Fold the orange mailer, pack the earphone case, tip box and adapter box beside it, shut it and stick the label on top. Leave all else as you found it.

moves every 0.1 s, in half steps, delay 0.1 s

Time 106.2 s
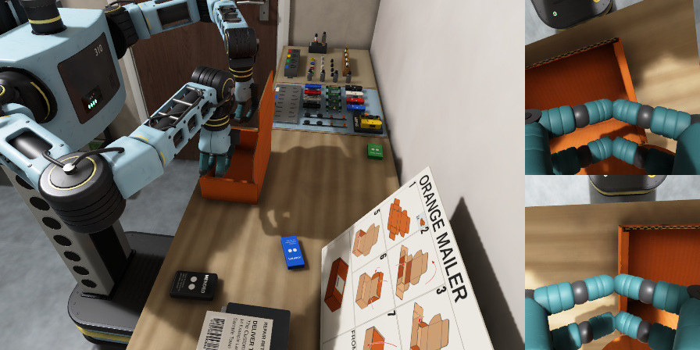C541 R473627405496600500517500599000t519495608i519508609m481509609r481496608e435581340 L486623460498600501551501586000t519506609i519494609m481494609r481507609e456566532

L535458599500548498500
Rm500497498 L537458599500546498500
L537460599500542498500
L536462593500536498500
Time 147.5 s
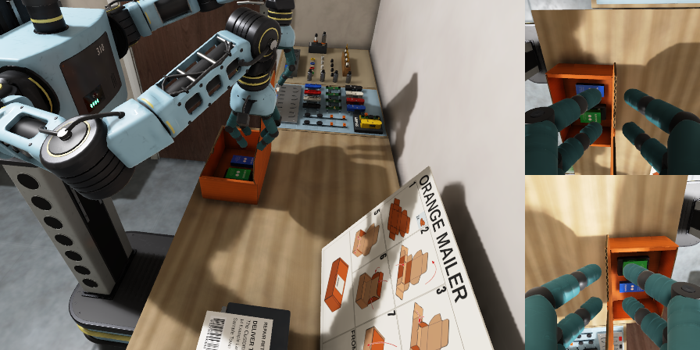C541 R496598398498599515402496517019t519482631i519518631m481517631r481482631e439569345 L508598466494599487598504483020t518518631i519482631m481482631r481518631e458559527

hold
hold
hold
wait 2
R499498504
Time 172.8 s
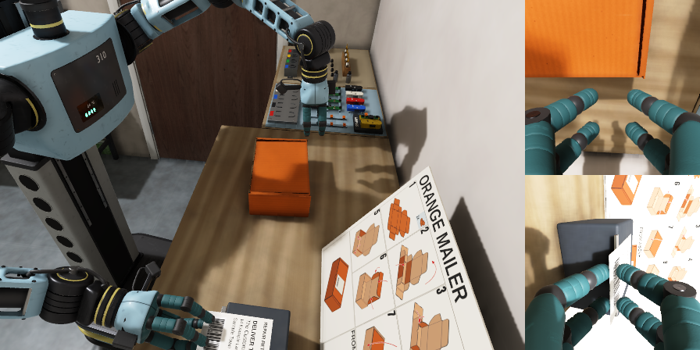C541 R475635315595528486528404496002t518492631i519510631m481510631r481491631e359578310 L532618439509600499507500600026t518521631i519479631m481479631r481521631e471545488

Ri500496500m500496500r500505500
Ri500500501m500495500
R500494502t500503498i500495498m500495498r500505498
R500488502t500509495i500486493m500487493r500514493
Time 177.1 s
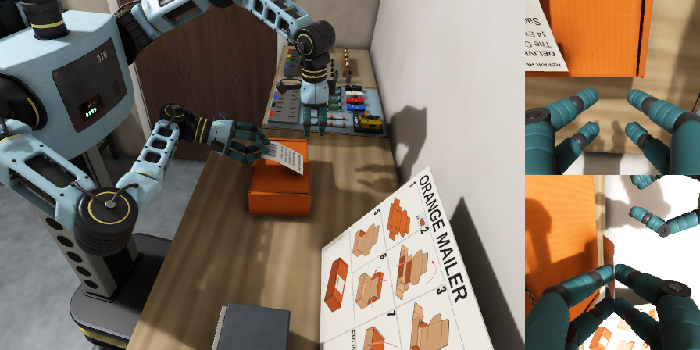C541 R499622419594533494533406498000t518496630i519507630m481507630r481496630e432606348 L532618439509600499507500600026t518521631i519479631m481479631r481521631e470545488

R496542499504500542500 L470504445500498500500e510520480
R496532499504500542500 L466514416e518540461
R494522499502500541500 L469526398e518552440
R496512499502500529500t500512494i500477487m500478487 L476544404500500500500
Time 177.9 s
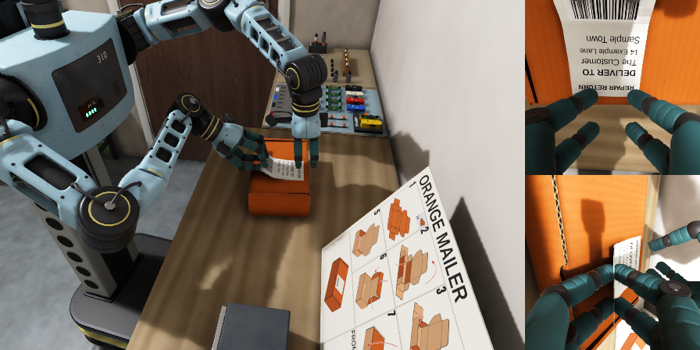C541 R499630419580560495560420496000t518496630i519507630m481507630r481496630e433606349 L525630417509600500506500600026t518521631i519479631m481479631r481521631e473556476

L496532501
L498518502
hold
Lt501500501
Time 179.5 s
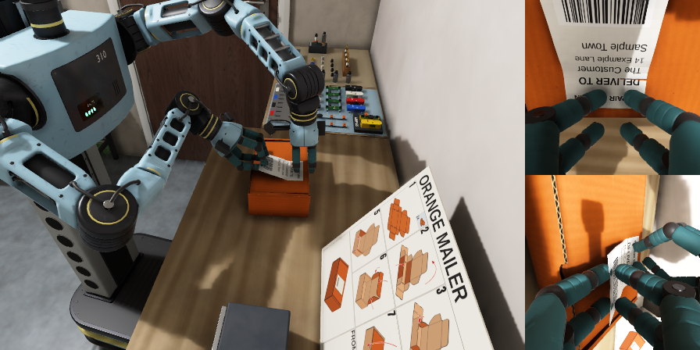C541 R498629419580560495560420497002t518492631i519510630m481510630r481492631e433606349 L525633418508600500506499600015t518518629i519487629m481483630r481517630e474558475

R490494500t500485499i500510500m500510500r500484499
R490492500t500486500m500508501r500485499 Lt500502502m500498501r500502501
Rt500490500i500505501m500505501r500488499 Li500494502r500502500
R487492502t500491500i500504501m500505501r500490499
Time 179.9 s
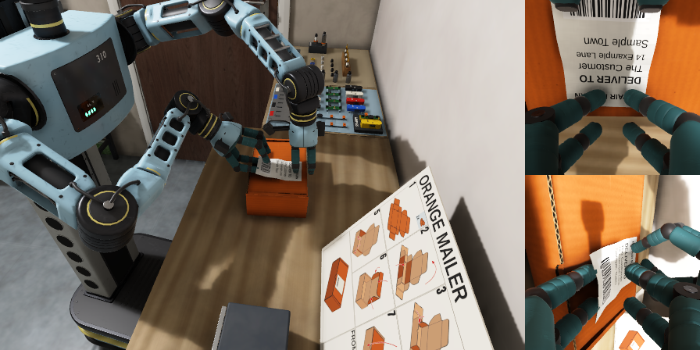C541 R498628419580560495560420496028t518476631i519520631m481520631r481477631e433606349 L525633417508600500506500600015t519517629i519486629m481481631r481519631e474558475

Lm500499500
R487494502t500494499i500504500m500504500r500493499
R487494502t501496499 Li500495502
R488494500i500504500m500503500r500494500
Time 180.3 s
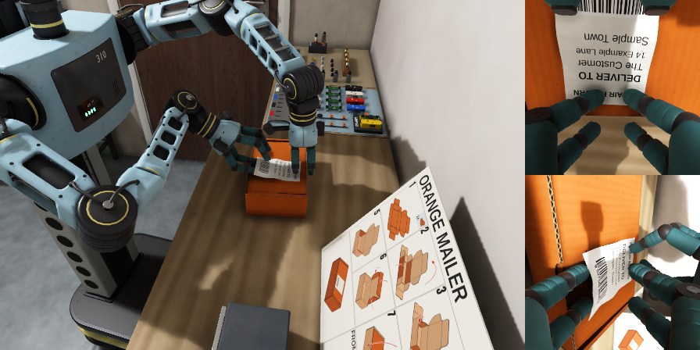C541 R497628419580559495559420497039t518469630i519524631m481524631r481472630e433605349 L524633417508600500506500600016t519517629i519485629m481480631r481520630e474558475

R488494500t500503501
R490494498t500503501i500503500m500503500r500498500
R496496499r500503501
R498498500r500504501
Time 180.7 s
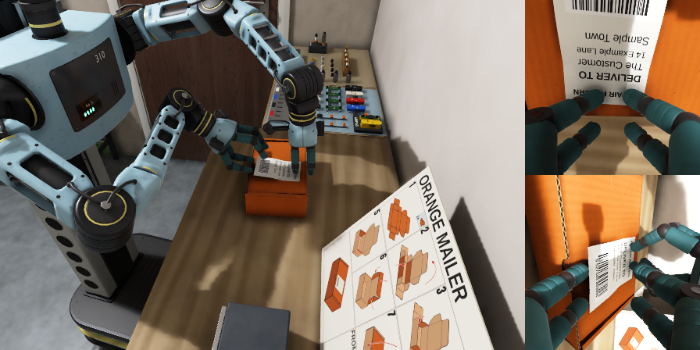C541 R495627419580560495560420497040t519471631i519527631m481527631r481468631e433605348 L524633417508600500506500600016t519517629i519485629m481480631r481520630e474558475

R494498501
R490498500r500502500
R484498501
R475496501
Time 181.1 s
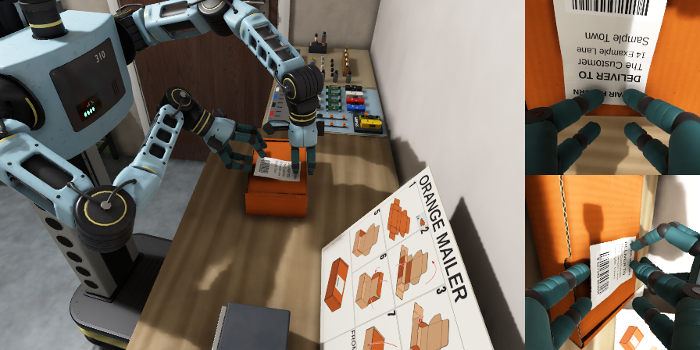C541 R493626419580560495560420496040t519471631i519528631m481528631r481471631e433606348 L524633417508600500506500600016t519517629i519485629m481480631r481520630e474558475

R467496504e500498498
R467496504
hold
hold
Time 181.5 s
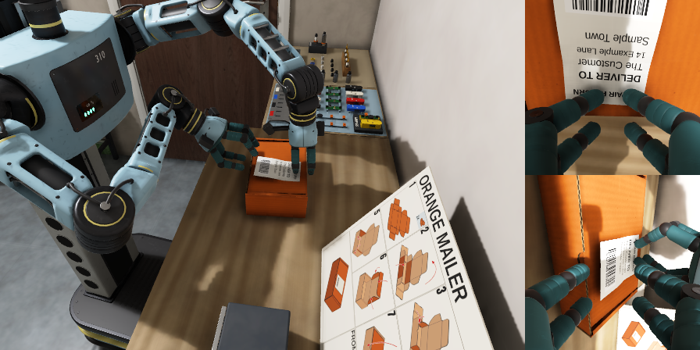C541 R488625419580560495560420496040t519471631i519528631m481528631r481472631e433606348 L524633417508600500506500600016t519517629i519485629m481480631r481520630e474558475

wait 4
R502502500
hold
hold
R485520491499502494500t500502499i500497499m500496499r500503499
R469538480499502485500t500507498i500489497m500488497r500511497
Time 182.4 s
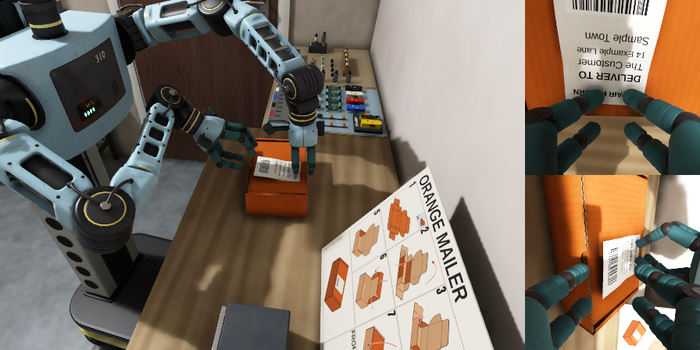C541 R488626419580560495559420496039t519472631i519527631m481527631r481472631e432606348 L524633417508600500506500600016t519517629i519485629m481480631r481520630e474558475

R454554473500502482500t500502500i500496499m500496499r500504500
R453560470500502482500t500507499i500488497m500488497r500511498 L502514500
R476574479499502485500t500501500i500498500m500498500r500501500e468524477 L498510502500502498500
R501582486t500507499i500490498m500491498r500510498e478520489 L491504502500504498500
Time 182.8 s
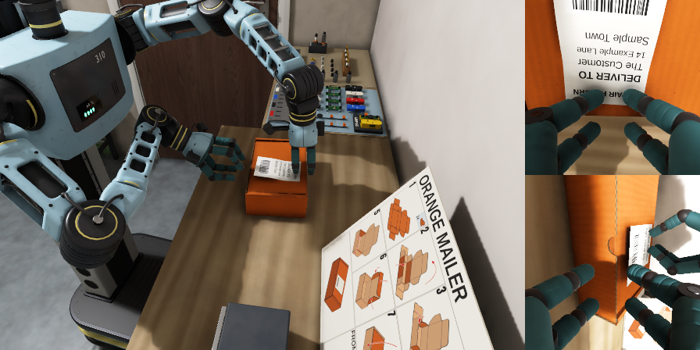C541 R481635415586551493551414496023t519478630i519518629m481517629r481481629e426611343 L524633417508600500506500600016t519517629i519485629m481480631r481520630e474558475

R517568495t500498501i500506502m500507502r500495502 L484502501499504496500
R517542497i500507502 L473504501
R508518500 L458504498500502492500
L444506497500500492500
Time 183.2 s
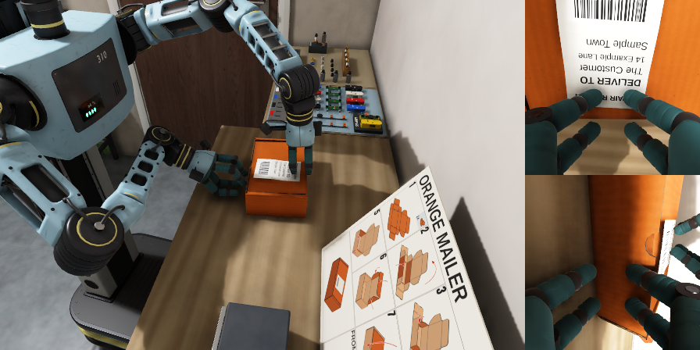C541 R484644414587549493549413496029t519477631i519522631m481522631r481478631e425612343 L522632417510599499508500600019t518518630i519483630m481480631r481520630e473555477

L435506499500500490500
R500500500 L432506503498500491500
L431508507
L431510507
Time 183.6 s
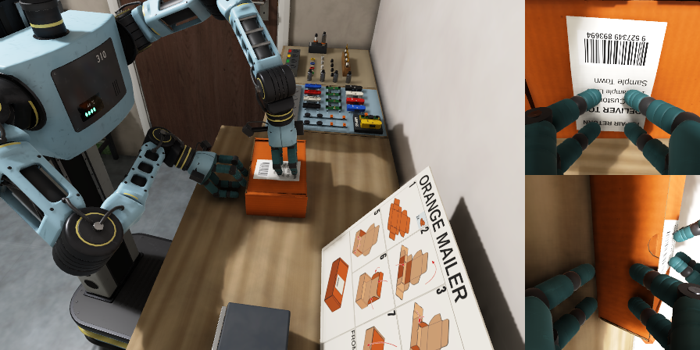C541 R484645414587550493549413496030t519476631i519523631m481523631r481477631e425613343 L511632417516599499508500600021t518518630i519482630m481480631r481520630e471548481

L438508506
L444508505
Ri500502501 L458508506
R498498500m500502501 L471506504
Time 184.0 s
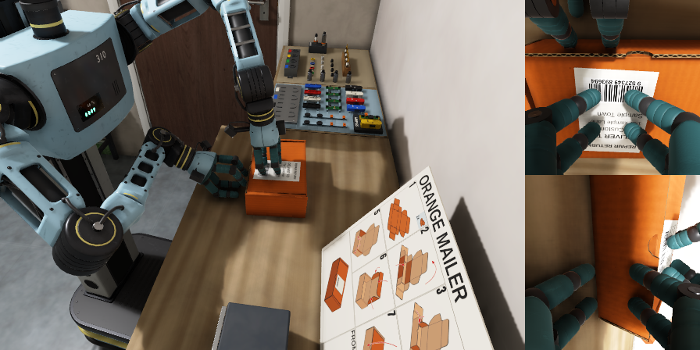C541 R484645414587550493549413496030t519476631i519523631m481523631r481477631e425613343 L503633417516599498508500600021t518518630i519482630m481480631r481520630e470544483

R488496500 L483500505
R476490495 L491492502
R462476474i500501500m500501500 L504482501
R456460446t500494501i500506500m500505500r500494500 L518472500
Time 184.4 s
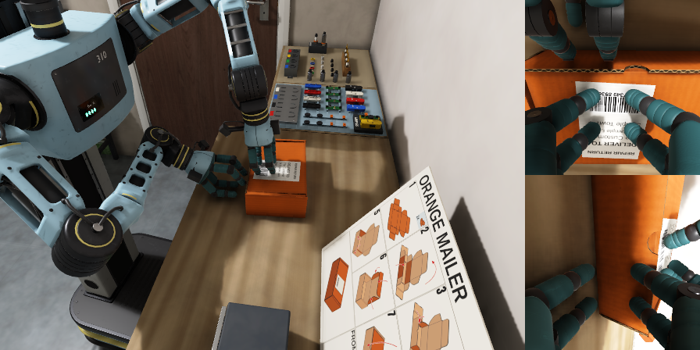C541 R481643413586550493550413496032t519476631i519525632m481525632r481477631e424613341 L501632418515599498508500600023t518520631i519481631m481480631r481520630e469543483

R459440418t500488501i500511500m500511500r500488500e457456418 L549470498t500502500i500498500m500499500r500501500
R469430402500500502500t500495501i500504500m500504500r500494500e449440408 L579476493
R483432411501502516500t500487500i500513500m500513500r500486500 L600490491501500506500t500501500r500501501
R492444427502502531500t500486499i500514499m500514499r500486499 L602504492502500511500
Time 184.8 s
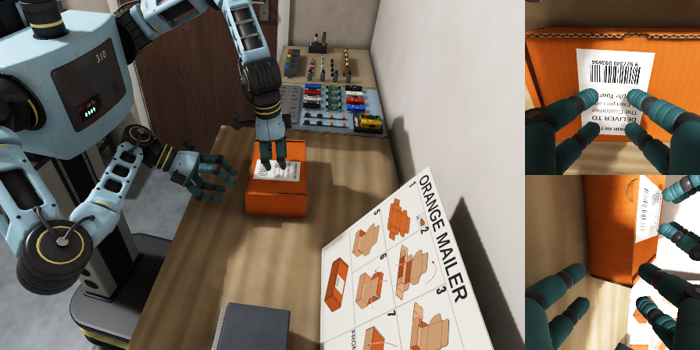C541 R475633399585552494552414496050t519467632i519533632m481533632r481467631e416604327 L512628417515599499508500600026t518521631i519479631m481480631r481521631e471547482

R497452444504502542500t500488499 L580516496502500511500
R497458455504500544500 L551526500501500506500
R496468471502500533500i500503500r500497500 L524526501
L508522502
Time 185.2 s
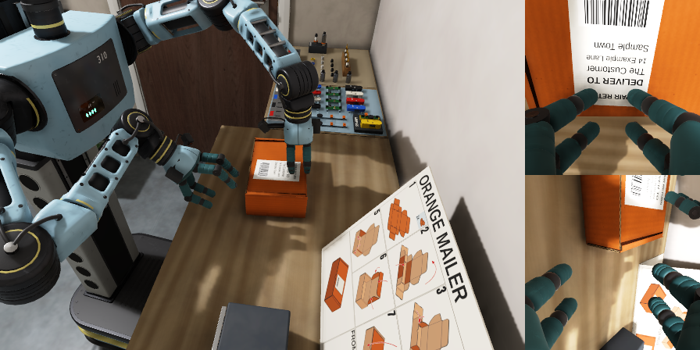C541 R475627390571570494570428495073t519455631i519545631m481545631r481456631e413596321 L523631416509600500508500600026t518521631i519479631m481479631r481521631e473556476

hold
R498498500
hold
hold
hold
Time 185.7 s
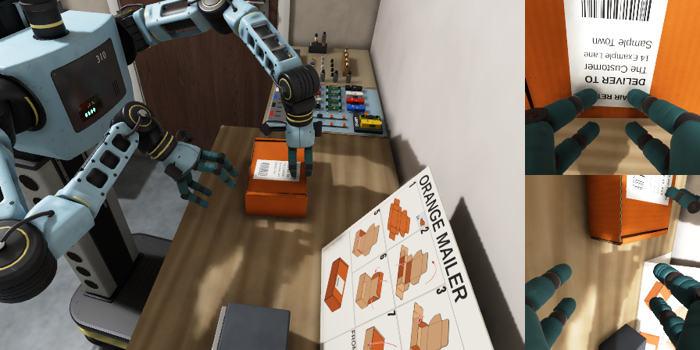C541 R474626389569572494572430495074t519455631i519545631m481545631r481455631e413595321 L523632416509600499508500600026t519521631i519479631m481479631r481521631e474557476

hold
Li500501501
hold
R500498502
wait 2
L498492502
R498500502 L497476504
L489450514500500498500
L478426528499500496500t500506500i500494500m500494500r500506500
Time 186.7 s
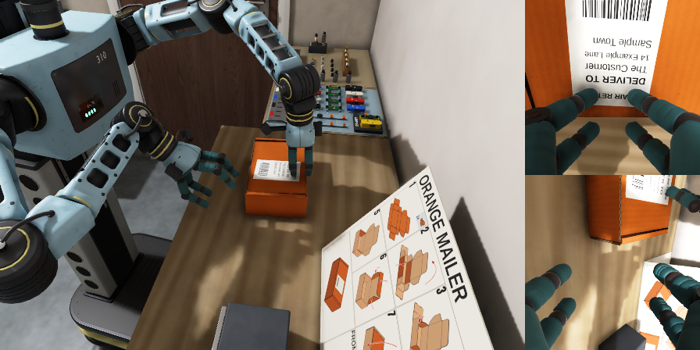C541 R475626389569572494572431495074t519455631i519545631m481545631r481455631e413595321 L523630416509600499508500600026t519521631i519479632m481479631r481521631e473555477

L461414551500500492500t500512500i500488500m500488500r500512500
R497498504 L447414569500500492500t500505500i500495500m500495500r500505500
L437426589500500492500t500512500i500486499m500487500r500513499
L433440599t500504500i500494499m500494500r500505499e457436612
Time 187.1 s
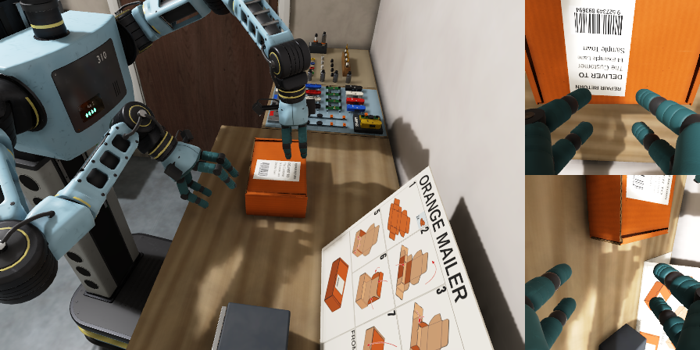C541 R474626389569572494572430495074t519455631i519545631m481545631r481455631e413595321 L517617424514599499508500600042t519529631i519472632m481472631r481529632e469542490

L437458602500500498500t500515500i500484500m500484500r500516500
L447472593t500514500i500486500m500485500r500514500
L465486564r500512500
hold
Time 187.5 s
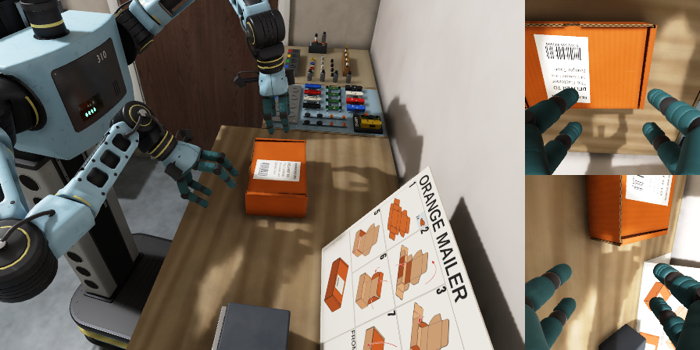C541 R474626390569572494572430495074t519455631i519545631m481545631r481455631e413595321 L508610440516599498508501600073t519545631i519456632m481456631r481544631e462536507

hold
hold
hold
hold
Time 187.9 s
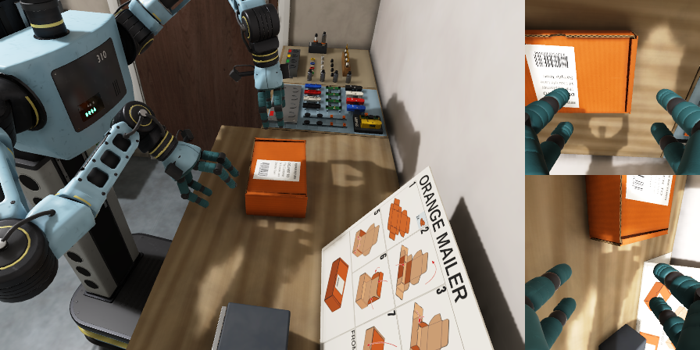C541 R475626390569572494572431495074t519455631i519545631m481545631r481455631e413595321 L507610442515599499508500600080t519548631i519453631m481452631r481547631e462536508

hold
hold
L496498501
hold
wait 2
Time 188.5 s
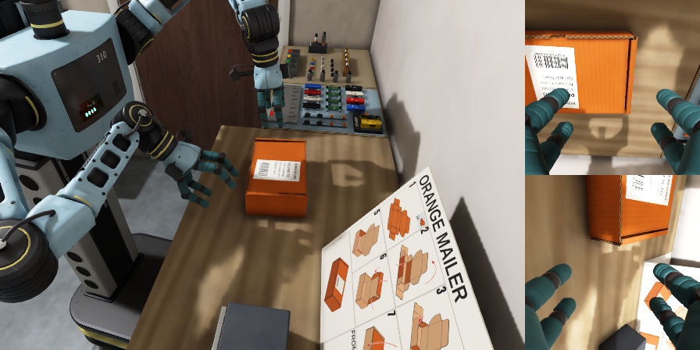C541 R474626390569572494572430495074t519455631i519545631m481545631r481455631e413595321 L506610442515599499508500600080t519548631i519452631m481452631r481547631e462536508

hold
hold
hold
hold
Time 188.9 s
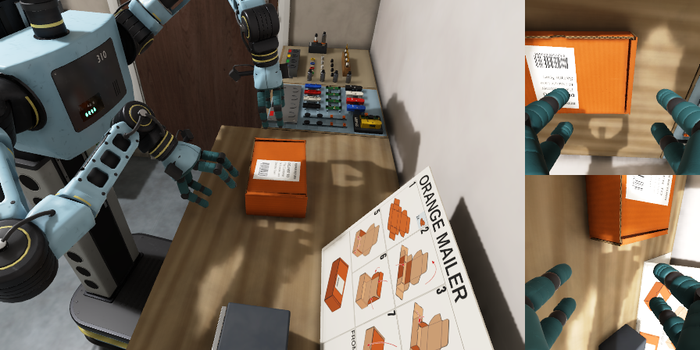C541 R474626390569572494572430495074t519455631i519545631m481545631r481455631e413595321 L506610442515599499508500600080t519548631i519452631m481452631r481547631e462536508

hold
hold
